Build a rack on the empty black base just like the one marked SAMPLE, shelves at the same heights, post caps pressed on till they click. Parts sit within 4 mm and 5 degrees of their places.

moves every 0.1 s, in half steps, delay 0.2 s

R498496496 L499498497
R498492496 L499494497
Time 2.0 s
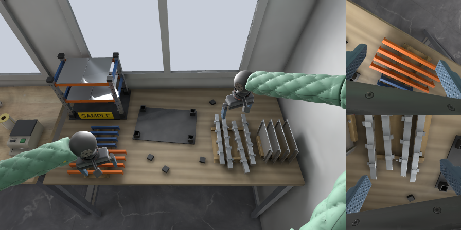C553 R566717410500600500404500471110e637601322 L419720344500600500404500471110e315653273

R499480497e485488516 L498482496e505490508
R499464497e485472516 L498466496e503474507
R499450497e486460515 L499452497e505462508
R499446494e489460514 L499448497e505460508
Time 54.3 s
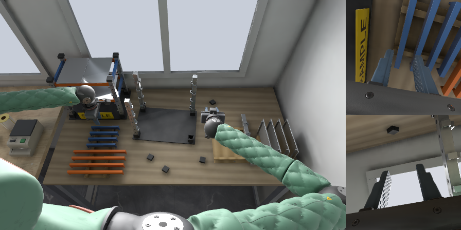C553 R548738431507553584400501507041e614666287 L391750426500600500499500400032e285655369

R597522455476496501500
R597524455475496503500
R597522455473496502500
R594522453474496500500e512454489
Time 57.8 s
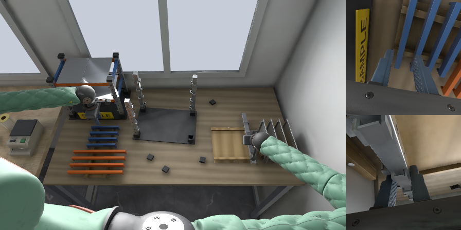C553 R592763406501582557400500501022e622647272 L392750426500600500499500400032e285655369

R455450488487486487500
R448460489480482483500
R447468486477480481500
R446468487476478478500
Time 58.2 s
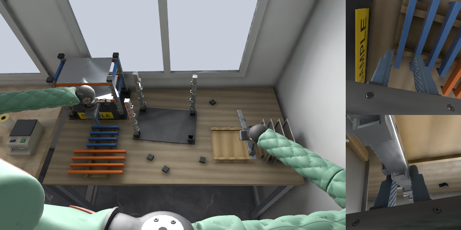C553 R584753404504587549401509492022e623643273 L391750426500600500499500400032e285655369

R446468487476478478500
R448466489476478478500
R447466486476478478500
R446466487476478478500
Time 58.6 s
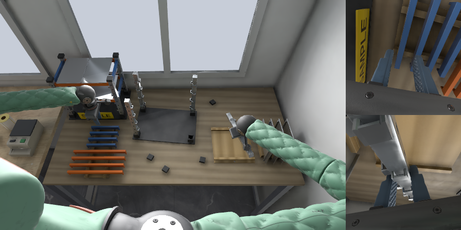C553 R574747401511594533406521473022e622644280 L391750426500600500499500400032e285655369

R448468489476478478500
R447466490476478478500e479506574
R449466491476478478500e476508575
R448464493476478478500e474512576
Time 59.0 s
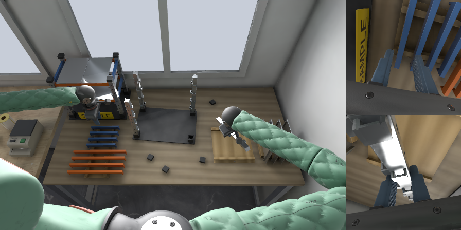C553 R563741399522596519416529454022e619645290 L391750426500600500499500400032e285655369

R448466493476478478500e470516578
R447464495474478477500e465514585
R448466496476478478500e464510584
R449466498476478478500e460508586
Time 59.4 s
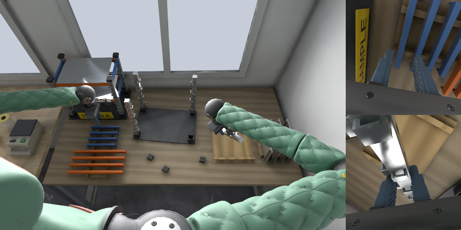C553 R553735398535593507430531436022e615646303 L391750426500600500499500400032e285655369

R449466498476478478500e457506586
R447464502476478478500
R448466503476478478500
R447466505476480478500e445496591
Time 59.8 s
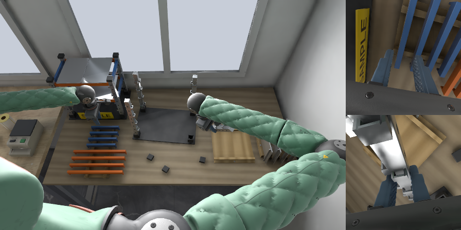C553 R543728398549587497446528420022e608647319 L391750426500600500499500400032e285655369

R446466506476478478500e442466599
R448466507476478478500e434446605
R449464510476478478500e430434603
R448464512476478478500e419424605
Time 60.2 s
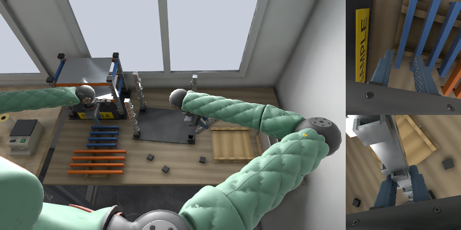C553 R532722399563577492464520409022e597640337 L391750426500600500499500400032e285655369

R449468513478480479500e414426599
R452474517478480479500e409438592
R456484522480482480500e406448585
R466502524485486486500e409458573
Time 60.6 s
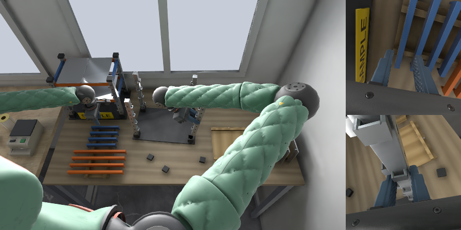C553 R522716403576564490481507402022e581625356 L391750426500600500499500400032e285655369

R478520519491490492500e429478552
R491530511e450498535 Le511502509
R500528504
R503514499500500500500
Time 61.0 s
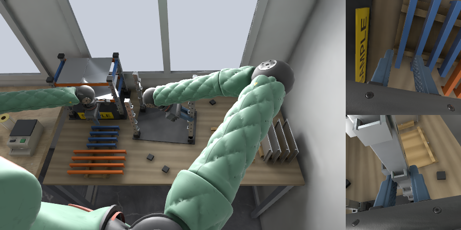C553 R516720407582557491489500401022e568618367 L391750426500600500499500400032e285655369

R503506495
hold
hold
hold
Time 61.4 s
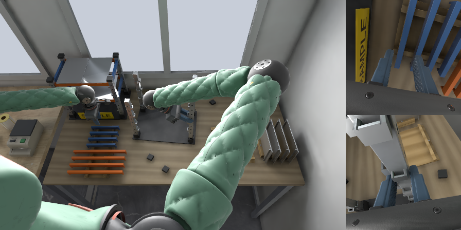C553 R516722408582557491489500401022e567619368 L391750426500600500499500400032e285654369

hold
hold
R504498498
hold
hold
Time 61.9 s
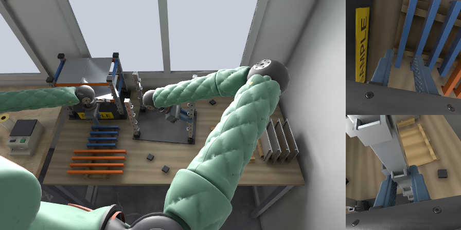C553 R516722408582557491489500401022e567620368 L391750426500600500499500400032e285655369

hold
R502502497
R502510497
R502514497
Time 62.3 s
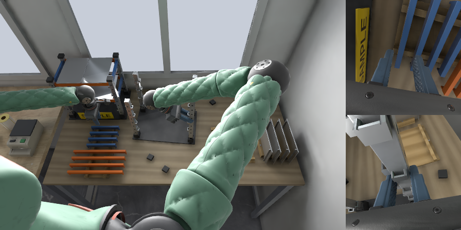C553 R517723408582557491489500401022e567620367 L391750426500600500499500400032e285654369

R502516497
R502516497
R502518497
R500520496
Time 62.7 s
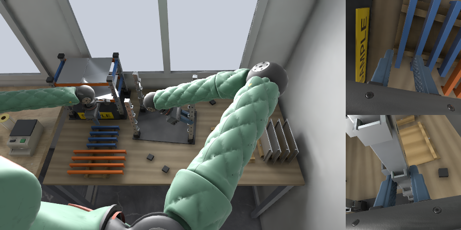C553 R517727408582557491489500401022e566622368 L391750426500600500499500400032e285655369

R500522496
R502522497
R501518498499502502500
R501508498
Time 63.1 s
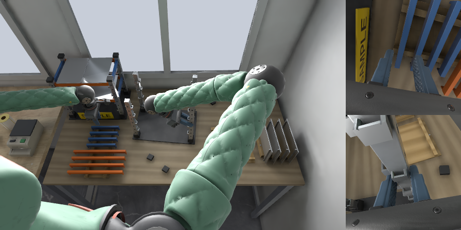C553 R517732407582557492489501401022e565626368 L391750426500600500499500400032e285655369

hold
R500502496
hold
L504500498501500498500
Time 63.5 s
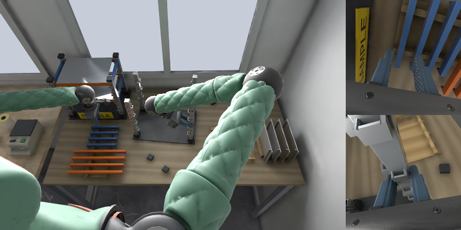C553 R517733408581557491489500401022e565627369 L391750426500600500499500400032e285655369

R502502497 L515510498500500488500
L529524499499500478500
L538534500501502472500
L540540500501502468500
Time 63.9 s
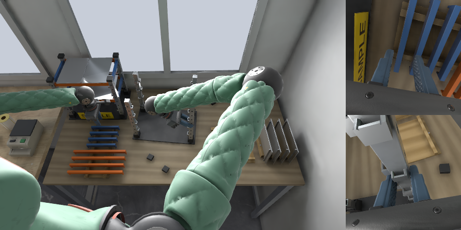C553 R517733408582557491489500401022e565627369 L394753426508600500499500400032e284657368

L532544499500500474500
L517542499501500484500
L511536498
L504528498
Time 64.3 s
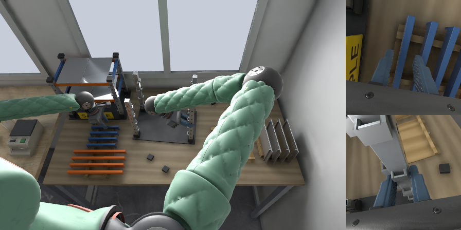C553 R517733408582557491489500401022e565627369 L400762426525597499498500400032e284665365

L502516497
hold
L501498498
R502502497502500501516 L501498498500500500468
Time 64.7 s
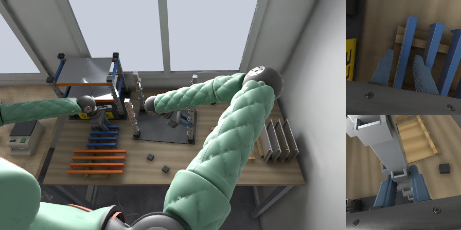C553 R517733408582557491488500401022e565627369 L400767426526597500498500400032e285667365

hold
hold
R502502497 L501496498
hold
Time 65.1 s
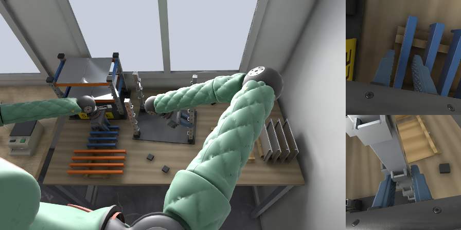C553 R517733408581557491488500401038e565627369 L400767426526597499498500400012e285667365

hold
R500496496 L502494497
R492490497 L502482497
R482484498e476496516 L501470498
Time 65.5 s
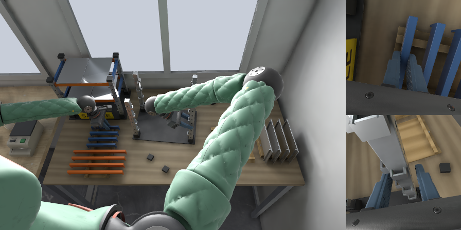C553 R517733407581557491489501401038e565627369 L400767426526597499498500400011e285667365

R472478499 L503458499500498500500e504484512
R465476495499502502500 L506450499500496500500
R464484478500506504500 L514450500500490500500
R467498455502512508500e485502509 L524456499500482500500
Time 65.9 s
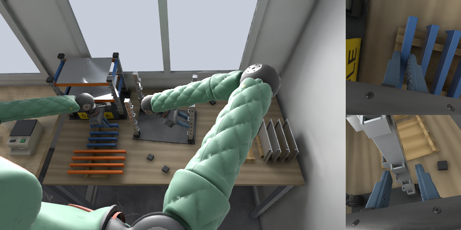C553 R511730407581558490488500401038e562625371 L401759426526597500500500400011e283663365

R475514427504520512500e492496505 L532466501498474499500
R480522404505526518500e516512489 L538468503498468499500
R496522394506530520500e553528465 L538474503498464499500
R516508399508532521486e574524447 L538476503498462499500
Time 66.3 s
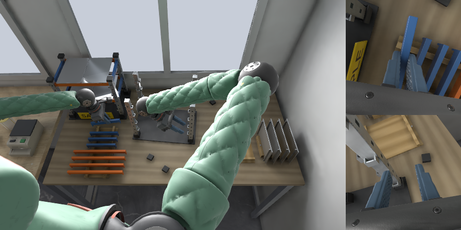C553 R505732394574565482475501403038e564625370 L407752427527596504518499402011e285662367

R541486412509532520500 L537472505498462499500
R561470430510532518500 L538476503498464499500
R576454451510532518500 L538476503498464499500
R582446467511532516500 L536476504498462499500
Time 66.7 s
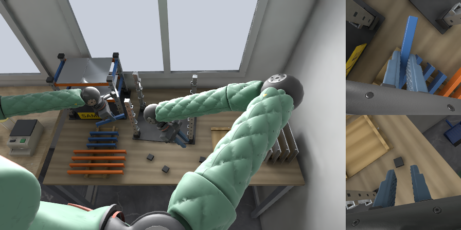C553 R512730376559576472454503411024e583626354 L414747428526596509544497410011e289663370

R588444480511532516500e593470386 L535476505498462499500e524512515
R592448489512530515500e582472386 L534476510499462497500e536512522
R594456500515530514500e573482385 L533476511498462499500
R595466508515530514500e563490389 L531476510498462499500
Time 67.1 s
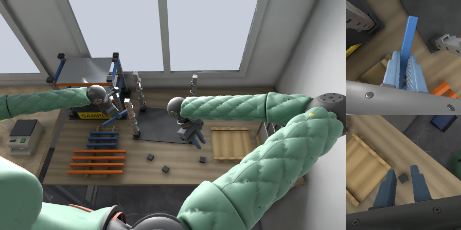C553 R530719371542585467435503424024e605619328 L422742430523596515567495426011e294665373

R598476517516530512500 L528474515498464499500
R601484524517532511500 L525472520499462497500
R598502529516530508500 L518480523498462499500
R597506538518530509500 L511478531498462499500
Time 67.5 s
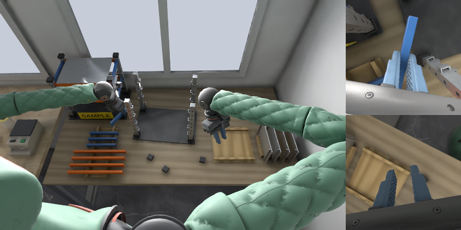C553 R551715374526592470419504441024e617618304 L429738433519596520585494447011e301666377

R594516543519530507500e513508461 L506476535498464499500e524506515
R592522546519530507500e508506472 L503478533498466499500e532506518
R591526550520530506500e505510484 L507480526498472499500e533504519
R588528548521530504500e503512492 L514482516500482500500
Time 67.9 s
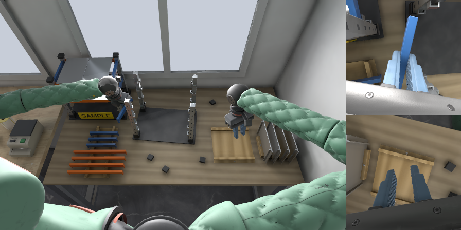C553 R572719383514596477408504462024e621620291 L431734440515596523596492472011e306668380

R589532549521530504500e499510502 L522488507
R588534551522530502500 L529492499501502498500
R587534553521530501500 L531496496501506498500
R582532550519526500500 L529498495500508500500
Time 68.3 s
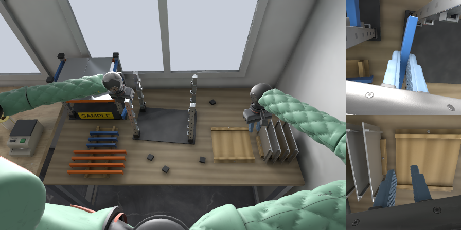C553 R592726394507599489401505484024e622622287 L436731443513596524597492479011e311668382

R570526542516520501500 L527498495500506500500
R552520530512514500500 L521496497500506500500
R525510516
R506498506504502498500
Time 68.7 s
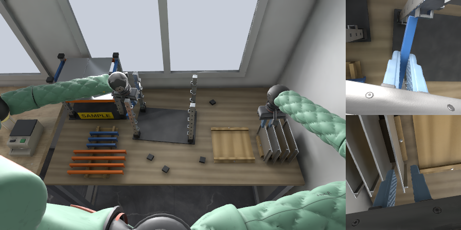C553 R608732403505600499400505500024e622625288 L442732442514596523596492474011e315668384

L497496498
hold
hold
hold
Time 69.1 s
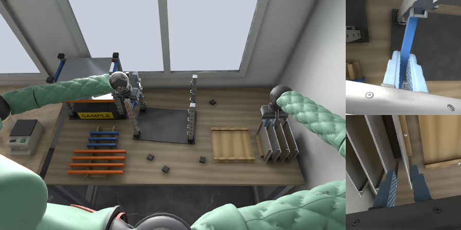C553 R609732404506600500400506501024e622625288 L442732442514596523596492474011e316668384

R496498500
hold
R494496498
hold
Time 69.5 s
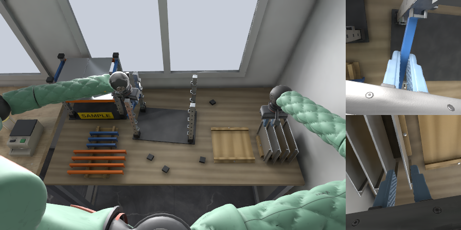C553 R609733404506600500400506501024e622625288 L442732443514596523596492474011e316668384

hold
hold
L495498497
L494498498499498497500
L497498505
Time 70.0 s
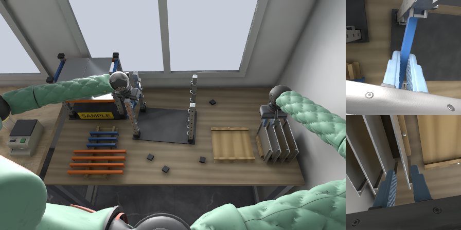C553 R608733404506600500400506501024e622625288 L442732442514596523596492474011e316668384

L498496511500496500500
L500496507
L501496503500496500500
L504496498500490500500
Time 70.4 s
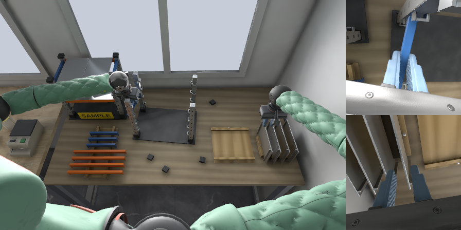C553 R608733404506600500400506501024e622625288 L442732444515596523597491476011e316669384

L508496495500482500500
L509498494500482500500
L506498494501486498500
L500498493501492498500
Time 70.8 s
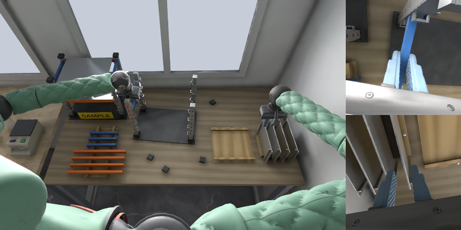C553 R608733404506600500400506501024e622625288 L444732444513596524598491484011e318670385

L496502491
L497508493
L498514496
L497520498
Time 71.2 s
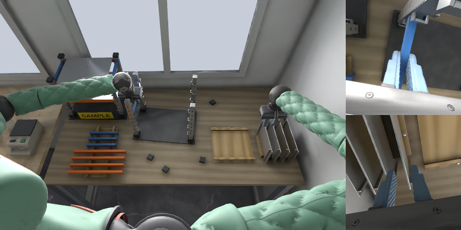C553 R608733404506600500400506501024e622625288 L444732443512596525599491489011e318671385

L497520498
L498512499
hold
L498498496
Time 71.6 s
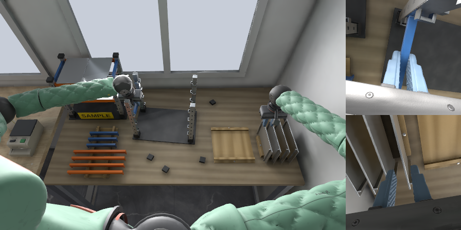C553 R608733404506600500400506501024e622625288 L444737443512596525599491489011e319673384

hold
hold
L498498499500500500510
L498498499500500500508
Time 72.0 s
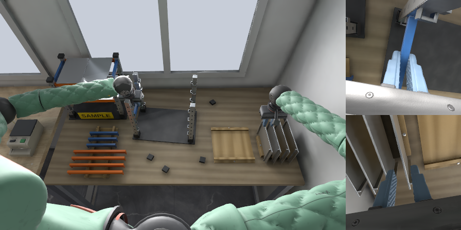C553 R608733404506600500400506501024e622625288 L444737443512596525599491489011e319673384

hold
hold
L497494498
L497486498
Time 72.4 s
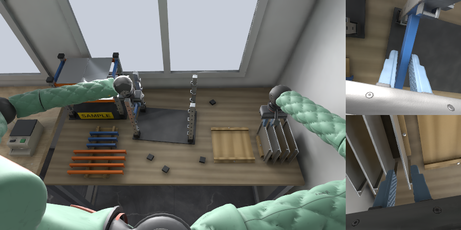C553 R608733404506600500400506501024e622625288 L444737443512596524599491489019e319673384

L497474498e512486510
L491468499
L484468499
L472478499
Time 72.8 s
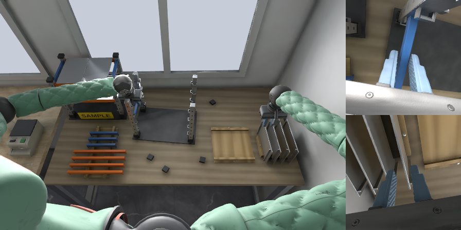C553 R608733404506600500400506501024e622625288 L444734443512596525599491489019e318670385

L461484502
L454492502500498500500
L453494499500496500500
L463488488498490499500
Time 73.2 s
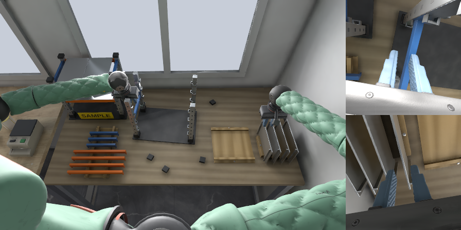C553 R608733404506600500400506501024e622625288 L438730443512596525599491489019e312668383

L473482476498484499500
L486476463496476500500
L491472454494468498513
L487472456494464498500
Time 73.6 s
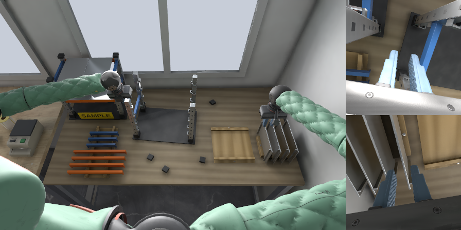C553 R608733404506600500400506501024e622625288 L431728441510596525599490498019e307668380

L476478466494464498500
L464492482493464496500e490504494
L453506496493462496500
L451518500492462497500
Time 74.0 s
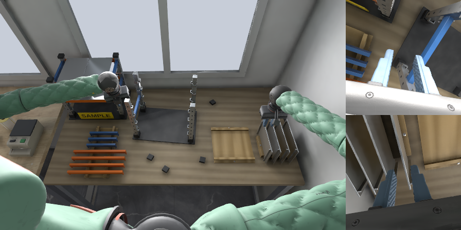C553 R609733404506600500400506501024e622625289 L428723433505597522596489524032e304669378

L456526491492464497500
L464532475494464498500
L470532462495464497500
L477530450495464497500
